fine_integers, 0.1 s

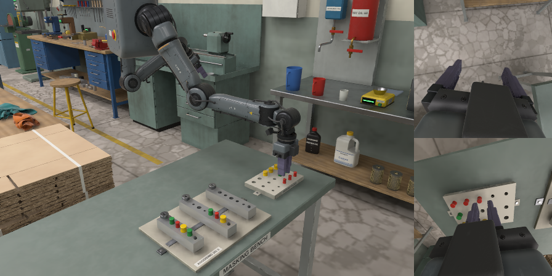R 351 -700 895, -1 0 -100, -95 -32 1, 22. L 430 202 1085, 57 0 -82, 0 -100 0, 94. Base. Camera -405 -1616 1526, 40 83 -39, 90 -44 -2
35102,-70000,89546,25516,-18225,-47,2176,43020,20172,108466,-29971,-55,-9293,9400,0,0,0

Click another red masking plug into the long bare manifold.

35985,-69753,88046,25537,-18234,12,2176,42971,20208,108454,-29978,-54,-9285,9400,-10,-3,0
